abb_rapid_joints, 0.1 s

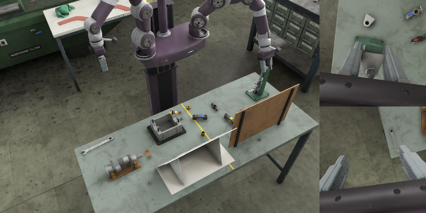R joints 79 -5 9 122 0 54 19, 113 -454 503, 0 0 -100, 99 -14 0, 94. L joints 53 39 31 89 73 20 57, 388 498 242, 41 -1 -91, -1 -100 0, 40. Torso joints 918. Base. Camera 1290 -640 1364, -63 26 -73, 45 89 -7
T_ROB_R: MoveAbsJ [78.8,-4.9,8.7,121.9,-0.2,54.5,19.3], vmax, fine, tool0;
T_ROB_R: g_MoveTo 94.0;
T_ROB_L: MoveAbsJ [52.6,38.7,31.3,89.1,73.4,19.9,57.2], vmax, fine, tool0;
T_ROB_L: g_MoveTo 39.7;
Set_torso [918.1];
Set_base [0.0,0.0,0.0];

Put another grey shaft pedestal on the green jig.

T_ROB_R: MoveAbsJ [78.8,-4.9,8.7,121.8,-0.2,54.5,19.2], vmax, fine, tool0;
T_ROB_L: MoveAbsJ [54.5,35.0,39.4,85.6,83.0,23.4,46.3], vmax, fine, tool0;
T_ROB_L: g_MoveTo 37.2;
Set_base [-0.1,-0.1,0.0];
